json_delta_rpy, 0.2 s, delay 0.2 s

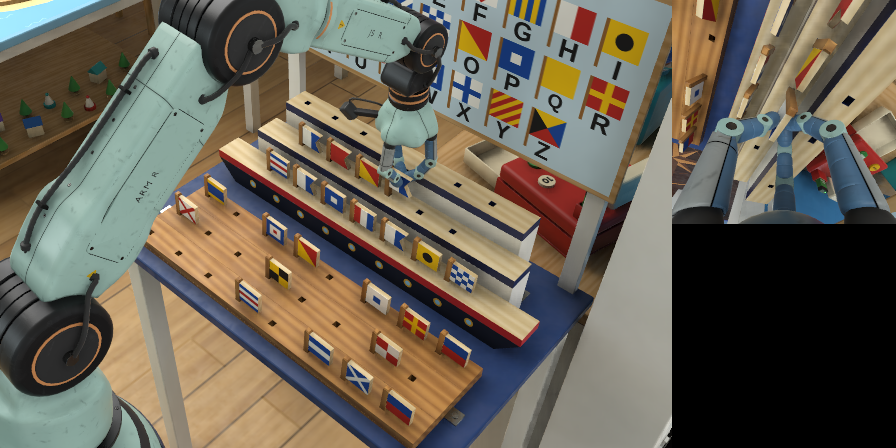R 570 -38 918, 4 0 -100, 100 -2 4, 3, tips 0 -13 146, 6 5 143, -6 5 144. Base. Camera -236 -592 1733, 55 47 -69, 67 -74 2

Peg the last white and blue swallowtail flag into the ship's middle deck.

{"arm": {"position": {"x": 0.9, "y": -0.2, "z": -4.7}, "grip": 0.03}}
